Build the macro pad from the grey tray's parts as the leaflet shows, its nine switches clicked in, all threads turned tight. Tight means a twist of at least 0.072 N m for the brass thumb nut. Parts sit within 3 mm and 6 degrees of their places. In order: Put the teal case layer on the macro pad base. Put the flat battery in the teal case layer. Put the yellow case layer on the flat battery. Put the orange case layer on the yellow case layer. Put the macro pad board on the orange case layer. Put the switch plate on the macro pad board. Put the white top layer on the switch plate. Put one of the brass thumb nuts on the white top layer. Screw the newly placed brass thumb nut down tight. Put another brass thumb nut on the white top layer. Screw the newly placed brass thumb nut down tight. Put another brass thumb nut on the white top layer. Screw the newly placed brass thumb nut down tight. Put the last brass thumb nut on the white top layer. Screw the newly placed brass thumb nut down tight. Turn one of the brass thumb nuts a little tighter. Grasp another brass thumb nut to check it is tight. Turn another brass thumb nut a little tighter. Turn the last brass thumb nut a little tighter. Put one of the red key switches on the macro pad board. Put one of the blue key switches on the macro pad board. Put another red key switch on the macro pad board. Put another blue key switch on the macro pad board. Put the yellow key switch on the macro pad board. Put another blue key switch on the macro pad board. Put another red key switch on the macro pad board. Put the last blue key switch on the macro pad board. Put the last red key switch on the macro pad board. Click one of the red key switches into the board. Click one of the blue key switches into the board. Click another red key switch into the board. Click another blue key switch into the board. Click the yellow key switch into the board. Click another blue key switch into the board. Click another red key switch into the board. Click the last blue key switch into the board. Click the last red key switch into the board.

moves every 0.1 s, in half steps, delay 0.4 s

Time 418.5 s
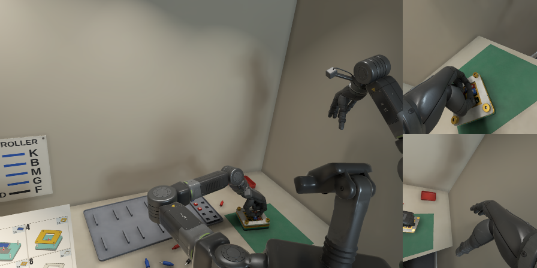C523 R620571488500600500515500599096t515488623i521606624m504606625r487607622l472604602e652577418 L570684494511599490405507468000t518462606i520448607m506457568r490459560l479460555e479642447

L501506498
L501502498
hold
hold
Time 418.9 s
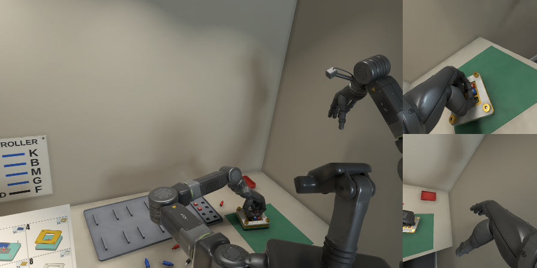C523 R620571488500600500515500599096t515488623i521606624m504606625r487607622l472604602e652576418 L570685494513598484406507467000t518462606i520448607m506457568r490459560l479460555e480644447

hold
hold
hold
Lt500499500i500501500
Lt501500500i500501500
